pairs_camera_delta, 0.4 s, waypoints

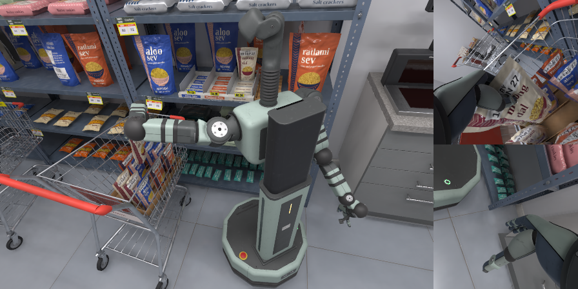R 684 393 1256, 27 79 55, -10 -54 83, 81, tips 13 -10 103, 18 89 104, 3 90 105, -11 90 102. L -444 -32 1263, 0 71 70, 95 23 -23, 6, tips 13 -29 105, 18 -47 105, 3 -48 105, -11 -43 103. Base. Camera 1631, -8 -74 -67

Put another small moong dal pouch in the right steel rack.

R: position x=+0 y=+0 z=+0 rotation rx=-0.1 ry=-0.1 rz=+0.1 | L: position x=-1 y=-16 z=-15 rotation rx=-0.4 ry=-0.1 rz=+0.2 grip=-6 thumb thumb_x=+0 thumb_y=-3 thumb_z=-1 index index_x=+0 index_y=+2 index_z=-1 middle middle_x=+0 middle_y=-1 middle_z=+0 ring ring_x=+0 ring_y=+1 ring_z=+0 | base forward=+0 left=+0 turn_left=+0.0
